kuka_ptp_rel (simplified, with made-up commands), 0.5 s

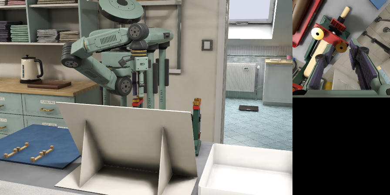R joints 23 119 -68 100 -57 104 138, 573 252 1082, 0 0 -100, -78 -63 0, 37. Torso joints 618. Base. Camera 1814 731 1358, -92 -33 -22, -34 94 -1

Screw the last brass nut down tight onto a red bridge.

PTP_REL {A1 -7.84, A2 -2.01, A3 8.85, A4 1.47, A5 1.70, A6 6.90, A7 -22.42}
GRIP(98.5)
